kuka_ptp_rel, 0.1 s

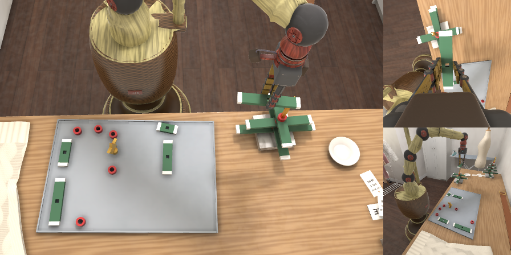R joints -43 19 11 71 0 79 -40, 496 437 303, 1 0 -100, 99 -11 1, 31. Torso joints 148. Base. Camera 954 174 1080, -43 5 -90, 3 100 4

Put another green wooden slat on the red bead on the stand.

PTP_REL {A1 -1.59, A2 1.47, A3 -0.43, A4 -1.61, A5 -0.18, A6 0.73, A7 -1.29}
GRIP(0.0)
